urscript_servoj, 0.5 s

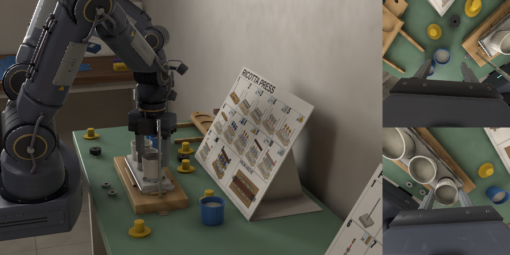R joints 1 22 23 123 -36 51 -2, 349 -133 101, 0 0 -100, 76 -65 0, 57. L joints -6 25 8 107 -28 55 -19, 429 160 123, 1 0 -100, -77 -64 0, 74. Torso joints 479. Base. Camera 61 -1455 645, 26 91 -32, 96 -28 0
servoj([0.0239, 0.3839, 0.4083, 2.1480, -0.6332, 0.8818, -0.0323]) # right
rq_move(123) # right
servoj([-0.0996, 0.4435, 0.1407, 1.8708, -0.4925, 0.9675, -0.3347]) # left
rq_move(83) # left
set_torso([0.479])
set_base([0.000, 0.000, 0.0000])

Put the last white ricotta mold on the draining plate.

servoj([0.0183, 0.4186, 0.3825, 2.1687, -0.6806, 0.8258, 0.0036]) # right
rq_move(136) # right
servoj([-0.1001, 0.4448, 0.1404, 1.8722, -0.4933, 0.9653, -0.3331]) # left
set_base([0.000, 0.000, -0.0003])
